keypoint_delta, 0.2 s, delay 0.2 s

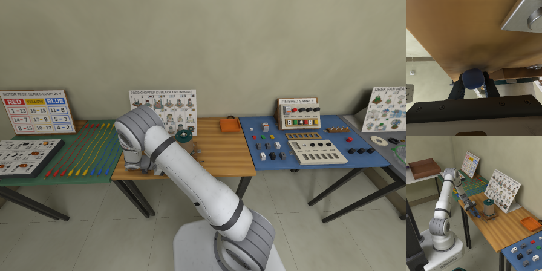R -150 694 451, 80 56 23, -27 0 96, 33. Base. Camera 710, 0 71 71, 100 0 0

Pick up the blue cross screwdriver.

R504466503485510527503511464 B500500500
